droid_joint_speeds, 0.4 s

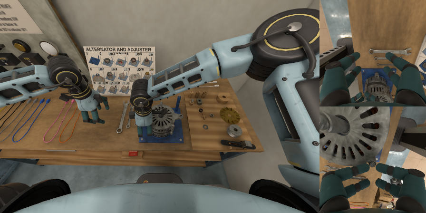R joints 113 2 -117 104 -70 56 83, 344 72 110, -2 8 -100, -99 -16 1, 10, tips 19 -13 109, 19 13 109, -19 13 109, -19 -13 109. L joints 108 73 -108 128 -86 86 54, 379 260 164, 1 0 -100, 100 0 1, 55, tips 19 35 132, 19 -36 131, -19 -35 131, -19 35 131. Torso joints 739. Base. Head 0 54. Camera 126 2 577, 58 0 -81, 0 -100 0

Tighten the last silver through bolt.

[-0.17, 0.07, 0.13, -0.01, -0.06, 0.24, -1.49, 0.91, 0.000, 0.000, 0.000, 0.000, 0.000, 0.000, 0.000, 0.000, 0.000, 0.000, 0.000, 0.000, 0.00, 0.00, 0.00, 0.00, 0.00, 0.00, 0.00, 0.51, 0.000, 0.000, 0.000, 0.000, 0.000, 0.000, 0.000, 0.000, 0.000, 0.000, 0.000, 0.000, 0.000, 0.000, 0.000, 0.000, 0.00, 0.00]
